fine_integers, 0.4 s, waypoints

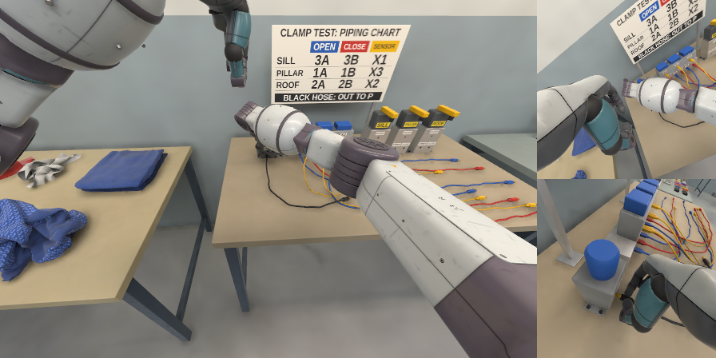R 986 -54 33, 25 19 -95, -1 -98 -20, 0, tips 24 41 134, 27 68 136, 9 56 79. L 655 22 429, 0 0 -100, -100 0 0, 13, tips 24 -34 133, 26 -81 135, 8 -55 93. Base. Head -4 40. Camera 228 -6 530, 76 -5 -64, -7 -100 0
98559,-5415,3279,-29193,535,-3681,33,2372,4127,13372,2722,6808,13649,899,5591,7895,65518,2160,42907,-22212,22213,9,1323,2403,-3447,13330,2593,-8140,13499,822,-5479,9315,0,0,0,-704,6987

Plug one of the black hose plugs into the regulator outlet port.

98865,-5425,3485,-29131,657,-3552,0,2635,5184,12900,2959,5691,12940,902,5508,7894,65539,2177,42899,-22223,22206,-10,1317,2393,-3380,13352,2539,-8153,13514,818,-5396,9312,-31,-18,2,-713,6987
